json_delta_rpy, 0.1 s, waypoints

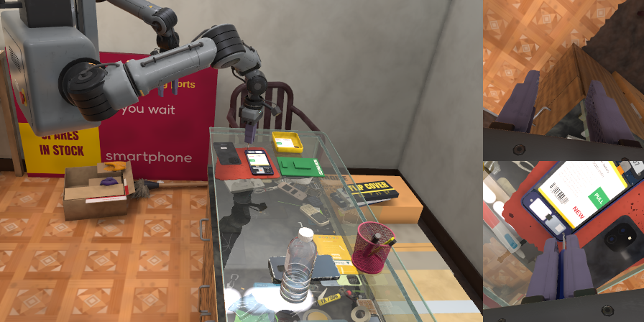R 593 -160 1024, 0 -1 -100, -82 -57 1, 9. L 474 253 1061, 0 -1 -100, 100 0 0, 50. Base. Camera -258 -1244 1723, 52 69 -50, 82 -56 9

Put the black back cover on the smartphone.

{"right": {"position": {"x": 0.5, "y": 1.1, "z": -0.1}, "rotation": {"roll": 0.0, "pitch": 0.0, "yaw": 16.0}, "grip": 0.00}, "left": {"position": {"x": -0.1, "y": -0.4, "z": -0.3}}, "base": {"forward": -0.1, "left": 0.0, "turn_left": 0.0}}
